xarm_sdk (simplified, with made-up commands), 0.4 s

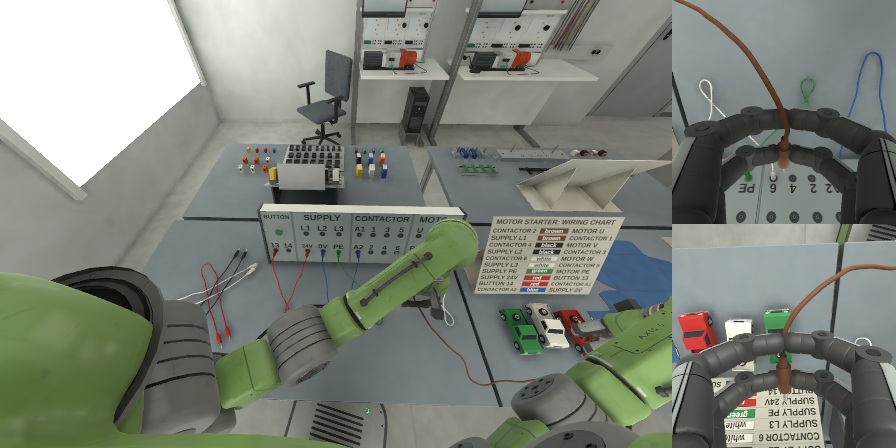R 368 -520 1085, 0 0 -100, -22 98 0, 0, tips 18 -6 129, 18 6 129, -18 11 131, -18 -11 131. L 374 -121 1086, 0 0 -100, -20 98 0, 0, tips 19 9 128, 18 -2 130, -18 -10 133, -18 11 133. Base. Head 14 50. Camera 107 16 1659, 62 16 -77, 25 -97 0
right.set_servo_cartesian([367.9, -520.0, 1084.7, 179.9, 0.2, -167.5])
right.set_gripper_position(0)
right.move_thumb(18.4, -5.9, 128.7)
right.move_index(18.4, 6.3, 129.5)
right.move_middle(-18.4, 11.0, 131.0)
right.move_ring(-18.4, -11.4, 131.0)
left.set_servo_cartesian([373.6, -121.4, 1085.8, -179.9, -0.2, -168.4])
left.set_gripper_position(0)
left.move_thumb(19.0, 8.6, 128.5)
left.move_index(18.4, -1.7, 129.8)
left.move_middle(-18.4, -10.4, 133.0)
left.move_ring(-18.4, 11.4, 133.3)
base.move(0.0, 0.0, 0.0)
head.move(14.5, 50.2)

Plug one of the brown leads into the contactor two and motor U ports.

right.set_servo_cartesian([423.2, -454.6, 1078.2, 179.9, -2.7, -167.5])
right.move_thumb(18.4, 0.7, 124.4)
right.move_index(18.4, -5.4, 121.9)
right.move_middle(-18.4, -5.4, 121.5)
right.move_ring(-18.4, 5.0, 121.8)
left.set_servo_cartesian([431.4, -71.5, 1027.6, -182.6, -4.8, -168.3])
left.move_thumb(18.9, 3.3, 125.5)
left.move_index(18.4, 10.6, 120.5)
left.move_middle(-18.4, 10.6, 120.2)
left.move_ring(-18.4, -10.1, 119.9)
